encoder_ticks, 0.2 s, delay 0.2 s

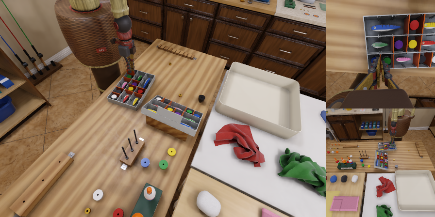R joints -19 15 55 104 0 5 -25, 379 123 67, 0 0 -100, 70 -71 0, 2. Torso joints 419. Base. Camera 1139 -46 707, -52 29 -81, 43 90 5
1829,2222,2669,3236,2049,2110,1761,2,419,0,0,2048

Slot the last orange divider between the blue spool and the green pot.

1827,2238,2676,3224,2046,2099,1765,0,419,0,0,2048
